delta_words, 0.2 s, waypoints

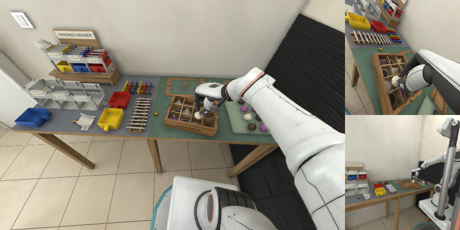R 139 476 424, -3 100 8, -51 -9 86, 0, tips 22 52 176, 23 78 178, 9 64 89, -14 61 79, -31 59 72. Base. Camera 614, 0 77 64, 100 0 0

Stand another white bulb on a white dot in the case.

R left 5 down 8 near 4 tipnear 1 tipleft 1 open 1t501511496i502489496m500500500r500500500l501500501 B500500500
